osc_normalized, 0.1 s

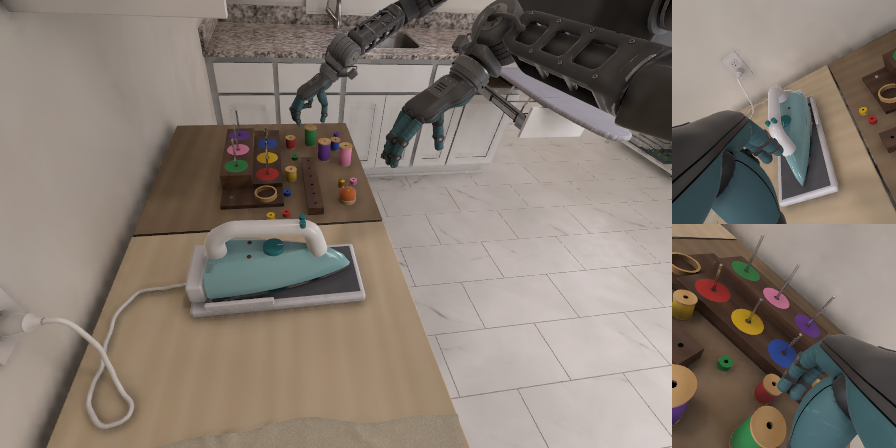R 403 -442 86, 0 -1 -100, 100 -9 0, 64, tips 15 7 124, 24 86 126, 6 86 125, -10 40 66. L 395 60 254, 0 0 -100, -100 0 0, 96, tips 15 12 123, 21 -106 124, 4 -106 125, -13 -107 122. Base. Camera 778 494 567, -34 -65 -68, -91 42 6

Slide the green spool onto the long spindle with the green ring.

[0.002, 0.004, -0.025, 0.007, 0.001, 0.000, -0.03, 0.000, 0.035, 0.000, 0.000, -0.034, 0.000, 0.000, -0.037, 0.000, 0.000, 0.000, 0.000, 0.000, 0.000, 0.000, 0.000, 0.000, 0.000, -1.00, 0.000, 0.000, 0.000, 0.000, 0.000, 0.000, 0.000, 0.000, 0.000, 0.000, 0.000, 0.000, 0.000, 0.000, 0.000]
